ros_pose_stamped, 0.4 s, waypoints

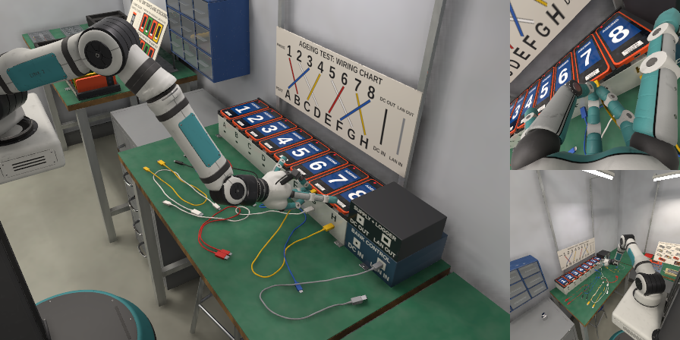R 702 -388 113, 93 2 -37, -37 -1 -93, 0, tips 0 -9 147, 107 -35 134, 7 5 147, -5 3 150, -109 -35 133. Base. Camera 83 -1174 861, 42 71 -57, 86 -51 -1
pose: {position: {x: 0.7020, y: -0.3878, z: 0.1132}, orientation: {x: -0.591, y: 0.581, z: -0.392, w: 0.399}}
gripper: {position: 0.0002}
thumb: {thumb_x: 0.0000, thumb_y: -0.0091, thumb_z: 0.1469}
index: {index_x: 0.1072, index_y: -0.0346, index_z: 0.1343}
middle: {middle_x: 0.0072, middle_y: 0.0054, middle_z: 0.1469}
ring: {ring_x: -0.0054, ring_y: 0.0032, ring_z: 0.1500}
little: {little_x: -0.1091, little_y: -0.0354, little_z: 0.1325}
base: {forward: 0.0000, left: 0.0000, turn_left: 0.000}

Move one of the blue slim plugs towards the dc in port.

pose: {position: {x: 0.6985, y: -0.3882, z: 0.1158}, orientation: {x: -0.603, y: 0.594, z: -0.373, w: 0.381}}
gripper: {position: 0.0095}
thumb: {thumb_x: 0.0000, thumb_y: -0.0128, thumb_z: 0.1464}
index: {index_x: 0.1119, index_y: -0.0367, index_z: 0.1298}
middle: {middle_x: 0.0069, middle_y: 0.0100, middle_z: 0.1467}
ring: {ring_x: -0.0076, ring_y: 0.0104, ring_z: 0.1466}
little: {little_x: -0.1124, little_y: -0.0368, little_z: 0.1288}
